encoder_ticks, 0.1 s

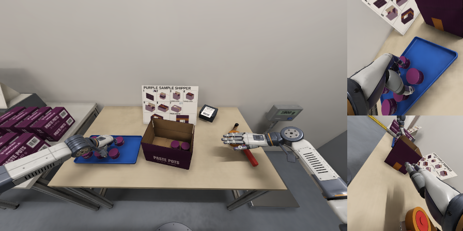R joints 6 52 -2 90 104 -79 -75, 463 -353 126, 8 27 -96, 28 92 28, 28, tips 56 104 75, 27 143 97, 4 150 106, -17 144 98, -39 120 88. L joints 29 73 -55 108 45 -39 27, 498 370 75, 3 10 -99, -95 30 0, 46, tips 15 -5 124, 15 -89 125, 6 -44 74, -9 -41 66, -21 -39 59. Torso joints 750. Base. Head 0 43. Camera 133 0 687, 73 0 -68, 0 -100 0
2121,2645,2030,3072,3226,1147,1196,28,56,104,75,27,143,97,4,150,106,-17,144,98,-39,120,88,2378,2882,1423,3276,2564,1602,2351,46,15,-5,124,15,-89,125,6,-44,74,-9,-41,66,-21,-39,59,750,0,0,2048,2048,2536

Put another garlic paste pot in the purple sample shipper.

2121,2645,2031,3072,3227,1147,1196,28,56,104,75,26,143,97,5,154,101,-17,144,98,-40,123,85,2358,2862,1418,3253,2532,1622,2362,47,15,-4,124,15,-89,125,6,-44,74,-9,-41,66,-21,-39,59,750,0,0,2048,2049,2536
